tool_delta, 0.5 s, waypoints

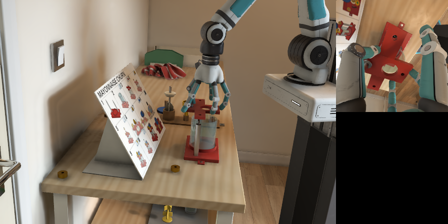R 157 414 1250, 0 100 0, 81 0 -58, 89, tips 0 -52 146, 92 -30 144, 31 42 147, -31 43 147, -95 -31 143. Base. Camera 1433, 2 34 94, 100 -5 0

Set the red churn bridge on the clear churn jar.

R501498500500500500485t500516497m488489498r511490497l495498496
